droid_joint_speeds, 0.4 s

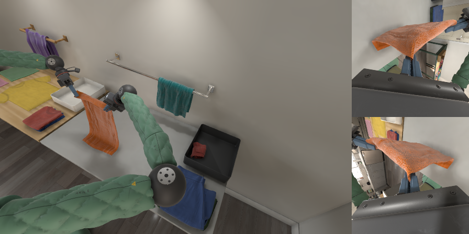R joints 95 53 -96 109 -51 59 17, 716 -119 356, -16 69 -71, 39 -61 -69, 3. L joints 99 52 -101 108 -48 58 15, 717 114 356, -17 -68 -71, -40 -61 68, 3. Torso joints 738. Base. Camera 250 -730 1011, 66 26 -70, 45 -89 9

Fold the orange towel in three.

[-0.12, -0.11, 0.00, -0.23, -0.01, 0.01, -0.16, 1.00, -0.13, -0.11, 0.01, -0.23, 0.00, 0.02, -0.15, 1.00, 0.000, 0.000, 0.000, 0.000]
